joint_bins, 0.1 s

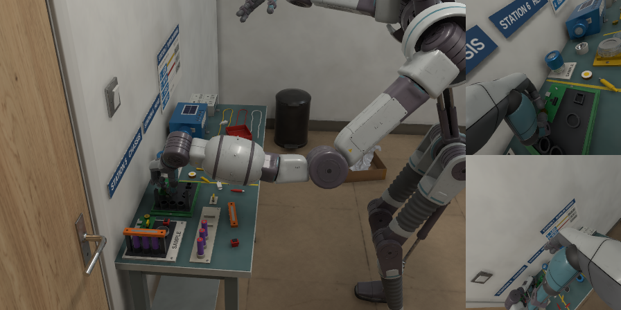R joints 105 36 -60 133 -126 100 -25, 603 26 1373, 46 73 -51, 70 -65 -30, 119, tips 21 -14 152, 30 130 154, 6 130 155. L joints 58 19 -9 61 44 -73 -42, 882 302 837, 0 2 -100, -77 63 1, 2, tips 24 -41 133, 27 -72 135, 9 -54 88. Torso joints 518. Base. Camera 503 1615 1807, 10 -85 -52, -99 -11 -1

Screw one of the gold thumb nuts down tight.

128 128 128 128 128 128 128 255 128 128 128 128 128 128 128 128 128 141 127 123 104 140 116 90 0 128 128 128 128 128 128 128 128 127 128 128 128 128
